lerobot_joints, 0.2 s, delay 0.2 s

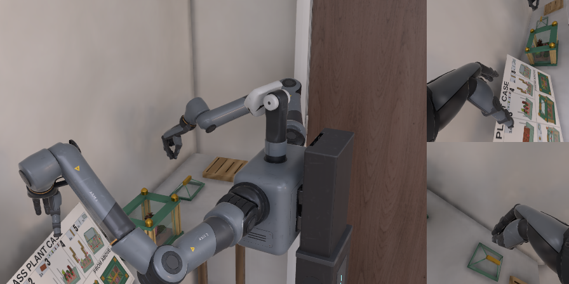R joints 106 93 -98 133 74 -58 63, 547 -204 203, 0 0 -100, 100 9 0, 0, tips 17 40 123, 24 52 124, 6 50 124, -13 41 61. L joints 13 86 33 92 109 -103 -25, 450 500 333, 1 -1 -100, -76 64 -1, 96, tips 17 13 122, 29 -106 123, 6 -107 125, -18 -107 121. Torso joints 571. Camera -452 1289 1015, 44 -81 -39, -88 -47 -3
{"right_j1.pos": 106.3, "right_j2.pos": 93.0, "right_j3.pos": -98.4, "right_j4.pos": 132.6, "right_j5.pos": 73.9, "right_j6.pos": -57.8, "right_j7.pos": 63.4, "right_grip.pos": 0, "right_thumb_x.pos": 16.6, "right_thumb_y.pos": 40.1, "right_thumb_z.pos": 123.2, "right_index_x.pos": 23.9, "right_index_y.pos": 51.6, "right_index_z.pos": 124.4, "right_middle_x.pos": 5.6, "right_middle_y.pos": 50.0, "right_middle_z.pos": 124.1, "right_ring_x.pos": -13.3, "right_ring_y.pos": 40.7, "right_ring_z.pos": 61.4, "left_j1.pos": 13.0, "left_j2.pos": 86.2, "left_j3.pos": 33.3, "left_j4.pos": 91.7, "left_j5.pos": 108.8, "left_j6.pos": -103.0, "left_j7.pos": -25.2, "left_grip.pos": 100, "left_thumb_x.pos": 16.9, "left_thumb_y.pos": 12.7, "left_thumb_z.pos": 121.9, "left_index_x.pos": 29.1, "left_index_y.pos": -106.0, "left_index_z.pos": 123.5, "left_middle_x.pos": 5.6, "left_middle_y.pos": -106.9, "left_middle_z.pos": 124.6, "left_ring_x.pos": -18.0, "left_ring_y.pos": -107.0, "left_ring_z.pos": 121.0, "t1.pos": 571.4}

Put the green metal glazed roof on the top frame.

{"right_j1.pos": 90.8, "right_j2.pos": 93.3, "right_j3.pos": -84.7, "right_j4.pos": 131.7, "right_j5.pos": 72.7, "right_j6.pos": -57.5, "right_j7.pos": 60.2, "right_grip.pos": 0, "right_thumb_x.pos": 17.6, "right_thumb_y.pos": 43.2, "right_thumb_z.pos": 123.0, "right_index_x.pos": 23.9, "right_index_y.pos": 49.5, "right_index_z.pos": 124.0, "right_middle_x.pos": 5.6, "right_middle_y.pos": 49.4, "right_middle_z.pos": 123.9, "right_ring_x.pos": -13.2, "right_ring_y.pos": 41.2, "right_ring_z.pos": 61.5, "left_j1.pos": 13.0, "left_j2.pos": 86.1, "left_j3.pos": 33.3, "left_j4.pos": 91.7, "left_j5.pos": 108.8, "left_j6.pos": -103.0, "left_j7.pos": -25.2, "left_grip.pos": 100, "left_thumb_x.pos": 16.9, "left_thumb_y.pos": 12.7, "left_thumb_z.pos": 122.0, "left_index_x.pos": 29.1, "left_index_y.pos": -106.0, "left_index_z.pos": 123.5, "left_middle_x.pos": 5.6, "left_middle_y.pos": -106.9, "left_middle_z.pos": 124.6, "left_ring_x.pos": -18.0, "left_ring_y.pos": -107.0, "left_ring_z.pos": 121.0, "t1.pos": 571.8}
